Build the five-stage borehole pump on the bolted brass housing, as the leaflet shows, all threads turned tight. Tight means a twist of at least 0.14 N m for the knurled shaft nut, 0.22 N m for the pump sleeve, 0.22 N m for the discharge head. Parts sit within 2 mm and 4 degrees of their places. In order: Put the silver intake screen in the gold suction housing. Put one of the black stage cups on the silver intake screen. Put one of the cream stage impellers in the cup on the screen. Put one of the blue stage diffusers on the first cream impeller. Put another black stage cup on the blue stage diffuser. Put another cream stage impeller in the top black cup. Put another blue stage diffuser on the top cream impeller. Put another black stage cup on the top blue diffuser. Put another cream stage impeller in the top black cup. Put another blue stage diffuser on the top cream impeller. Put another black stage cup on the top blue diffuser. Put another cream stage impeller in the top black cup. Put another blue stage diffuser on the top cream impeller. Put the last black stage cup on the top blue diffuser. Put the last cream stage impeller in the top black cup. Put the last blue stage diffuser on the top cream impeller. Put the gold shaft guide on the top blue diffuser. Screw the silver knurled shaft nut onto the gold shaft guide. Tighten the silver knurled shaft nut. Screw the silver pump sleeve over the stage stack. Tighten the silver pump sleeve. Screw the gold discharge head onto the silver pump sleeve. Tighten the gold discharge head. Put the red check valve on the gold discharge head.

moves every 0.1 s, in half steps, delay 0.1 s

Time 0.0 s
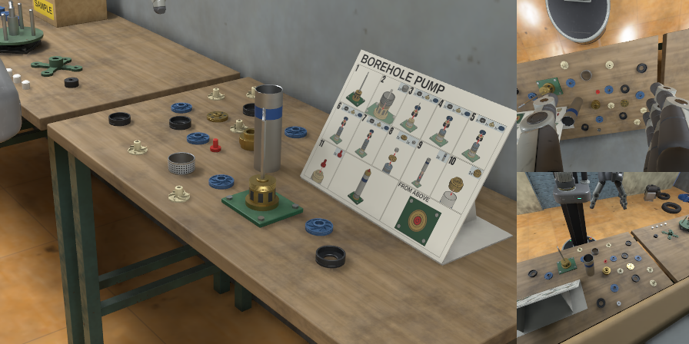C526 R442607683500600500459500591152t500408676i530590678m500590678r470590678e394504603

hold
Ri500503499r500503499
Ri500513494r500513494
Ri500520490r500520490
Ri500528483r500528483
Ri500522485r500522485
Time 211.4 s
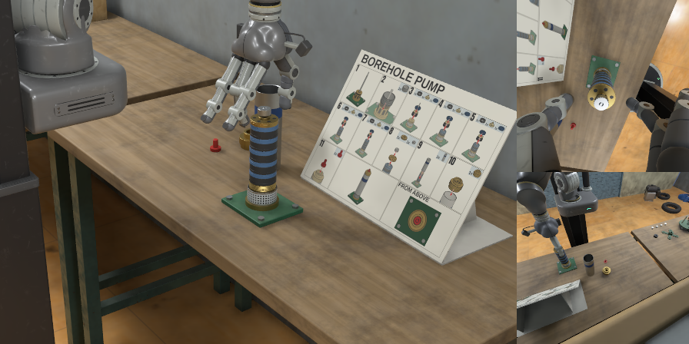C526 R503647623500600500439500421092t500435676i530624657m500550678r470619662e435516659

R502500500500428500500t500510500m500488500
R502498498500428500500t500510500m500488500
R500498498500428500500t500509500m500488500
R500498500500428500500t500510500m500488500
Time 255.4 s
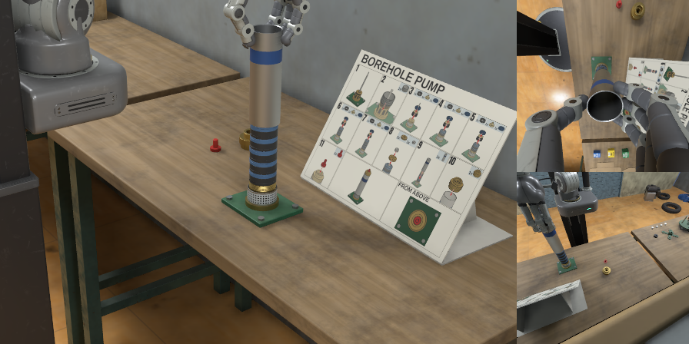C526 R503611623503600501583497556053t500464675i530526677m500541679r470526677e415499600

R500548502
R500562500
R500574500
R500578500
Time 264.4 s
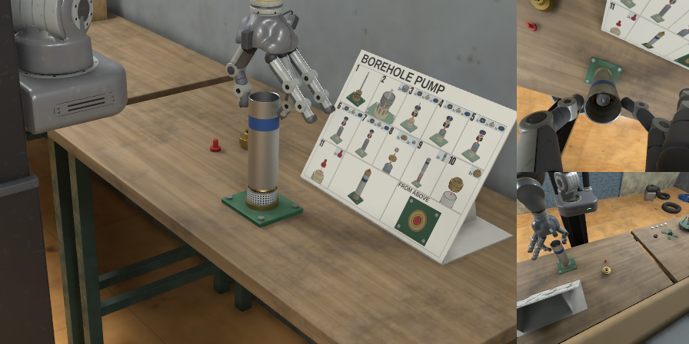C526 R504644624500600500584500446065t500454676i530625657m500543678r470625657e434510648

R500500500500436500500
R500500500500436500500m500501500
R500500500500434500500
R500502498500434500500e503494479
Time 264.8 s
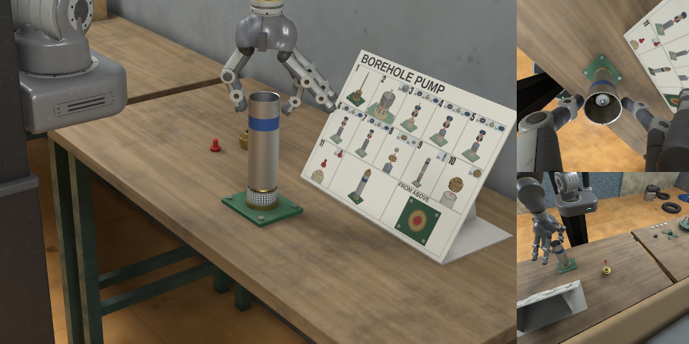C526 R504644624500600500600500494065t500454676i530624657m500543678r470625657e434507639

R500502498500436500500
R500500500500436500500
R500500500500434500500
R500500500500434500500
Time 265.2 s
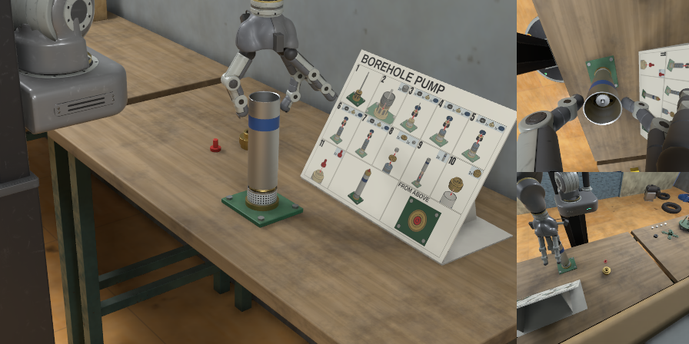C526 R504645624500600500590500544066t500454676i530624657m500543678r470625657e435505634

R500500502500436500500
R500500500500436500500
R500502500500434500500
R500502500500436500500
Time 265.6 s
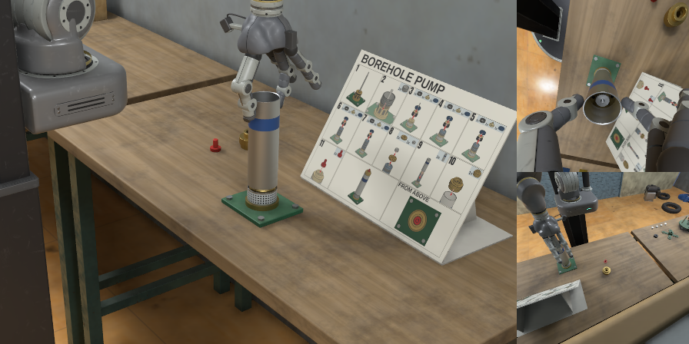C526 R504645624500600500557500582066t500454676i530624657m500543678r470625657e436504630

R500500500500450500500
R500500500500464500500
R500500500500482500500
hold
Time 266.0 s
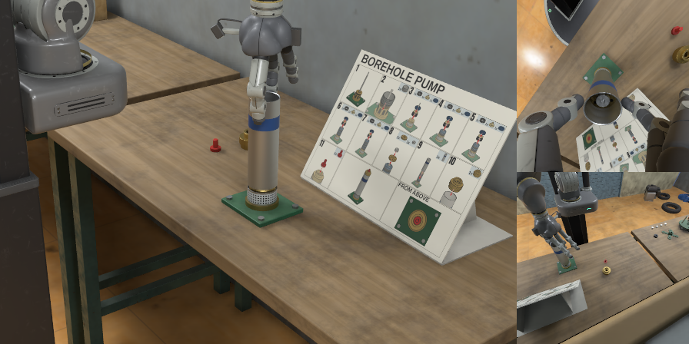C526 R504645624500600500520500598066t500454676i530624657m500543678r470625657e436504627

R500500500500500500500
hold
Rt500504500m500496500
R500500500500504500500t500505500m500495500
R500500500500506500500t500505500m500495500
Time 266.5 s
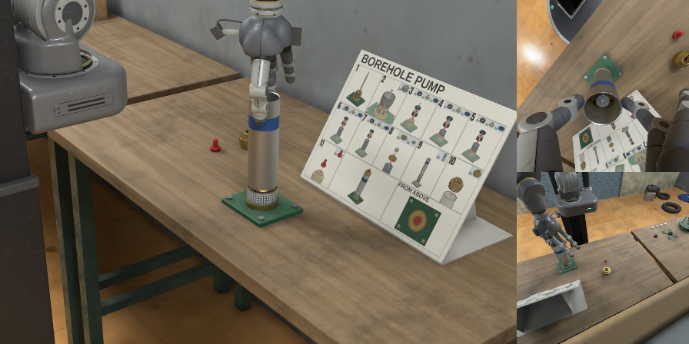C526 R504645624500600500519500598061t500456676i530624657m500541678r470625657e436504627

R500500500500506500500t500505500m500495500
R500500500500510500500t500505500m500499500
R500500500500528500500t500506499i500498502m500489498r500498502
R500500500500548500500t500513497i500493506m500478494r500493506e498504518
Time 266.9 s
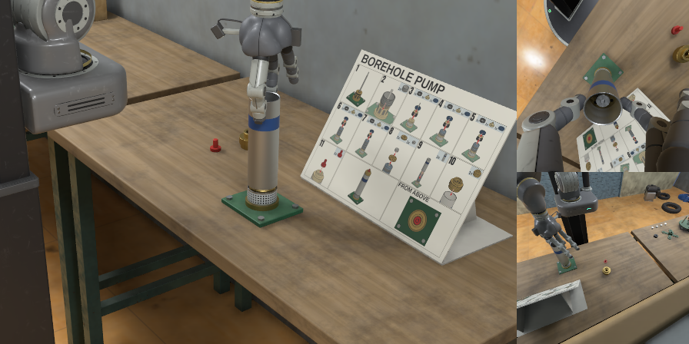C526 R504645624500600500526500596056t500459676i530624657m500539678r470625657e436504627

R502500500500576500500t500519495m500469491
R502500500500598500500i500492506r500492506
R500500500500606500500t500521495i500492506m500470491r500492506
R500500500500608500500i500492506r500492506
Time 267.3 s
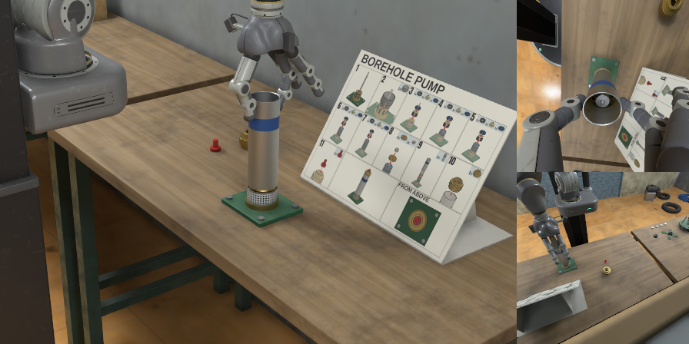C526 R504645624500600500578500562053t500460676i530616664m500536678r470617663e436505632

R502500500500608500500i500492505r500492505e496510541
R502500500500606500500i500492505r500492505
R500500500500606500500i500492505r500492505e495516553
R502500498500608500500i500492505r500492505
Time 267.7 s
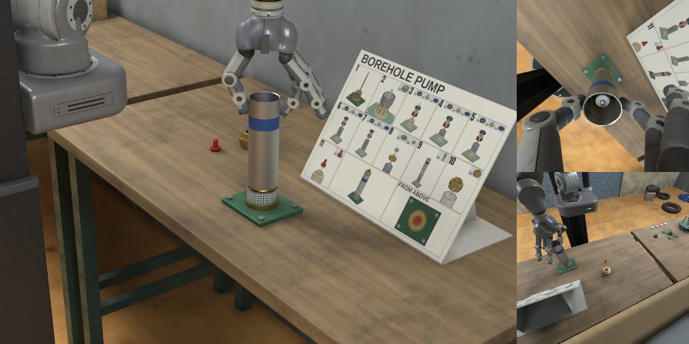C526 R504645623500600500599500484053t500460676i530607670m500536678r470607670e435507640

R502500500500608500500i500493504r500492505
R500500500500606500500
R500500498500606500500e496542577
R502500498498608500500
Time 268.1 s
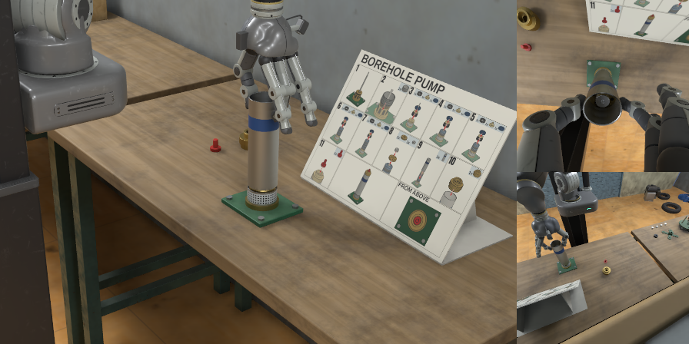C526 R504645623500600501555501416053t500460676i530599675m500536678r470599675e435513653

R502500500498608500500i500498501
R500500498500606500500
R500500498500606500500
R500500498500608500500
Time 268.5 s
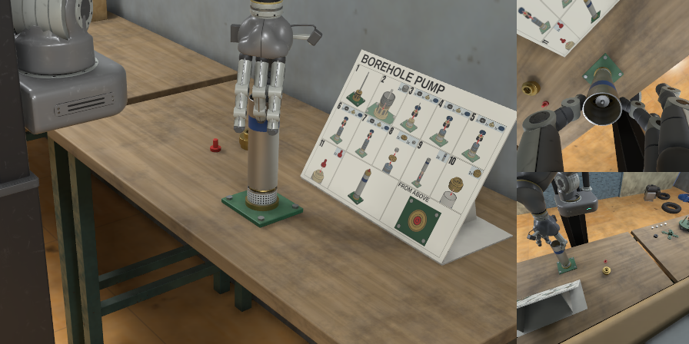C526 R504645624500600500475500403053t500460676i530598675m500536678r470598676e434525671

R500500498500608500500
R500500498500606500500
R500500498500606500500
R500500498500604500500
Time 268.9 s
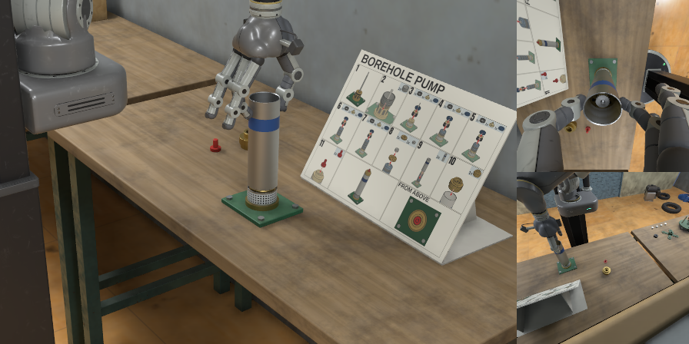C526 R504645624501600500412501453053t500461676i530598675m500537678r470598676e435541686

R500500498500586502500
R500500498500562502500
R500500498500532500500
hold
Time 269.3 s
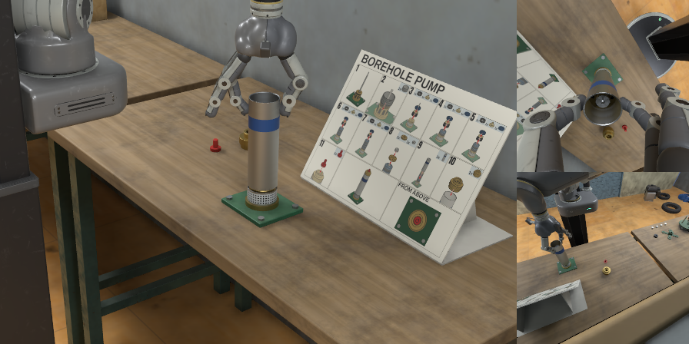C526 R504645624500600500400500509053t500461676i530598676m500537678r470598676e437555693

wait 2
R500500498500500500500
Rt500510498m500484497
R500500498500498500500t500501500m500499500
R500500498500494500500t500498500m500501500
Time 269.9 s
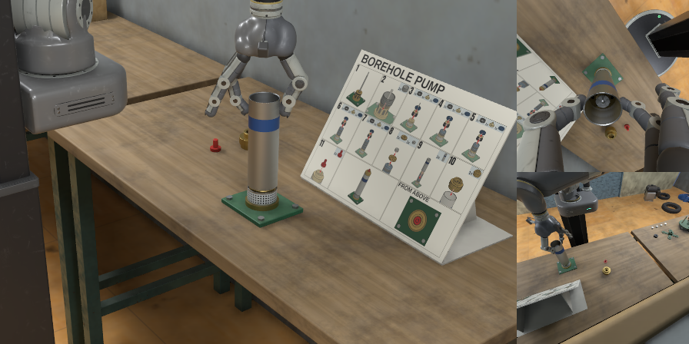C526 R504645624500600500401500511053t500461676i530598676m500537678r470598676e437556694

R500500498500492500500t500497500m500502500
R500500498500482500500t500496500m500503500
R500500500500464500500t500496500i500508496m500504500r500508496
R500500500500440500500i500516491r500515491
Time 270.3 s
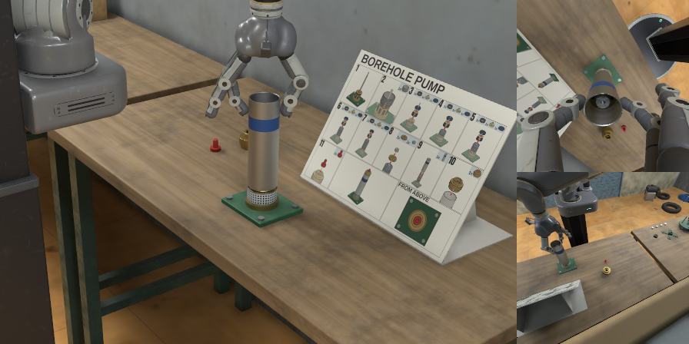C526 R504645623500600500400500502059t500458676i530598676m500540678r470598676e437554693

R500498500500418500500i500516490r500518488
R500498500500404500500i500512492r500512491
R500500498500400500500r500510492
R500500500500400500500i500506495r500509493
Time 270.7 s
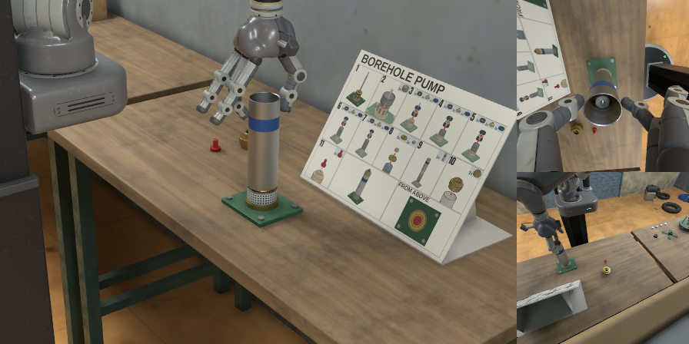C526 R504645623500600500416500446065t500455676i530612667m500543678r470615665e436541686

R500498500500400500500i500505496r500507494
R500498500500400500500i500505496
R500500500500400500500r500502498
R502500500500400500500i500505496
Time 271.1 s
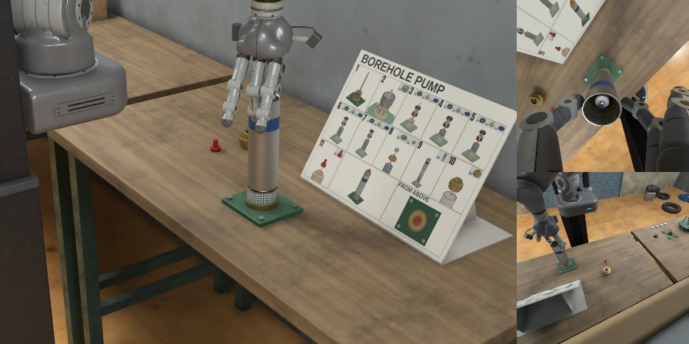C526 R504645623500600500478500402065t500455676i530618663m500543678r470623658e435526672

R502498500500400500500i500505495
R500498500500400500500
R500500500500400500500i500504496
R500500500500400500500i500503497
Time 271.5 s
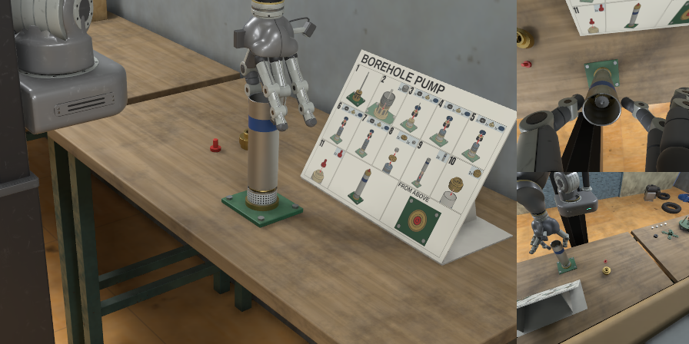C526 R504645623500600500554500416065t500455676i530621661m500543678r470624657e435515656

R500500500500400500500i500503497e500474443
R500498500500412500500
R500498500500434500500i500503497
R500500500500460500500i500503497
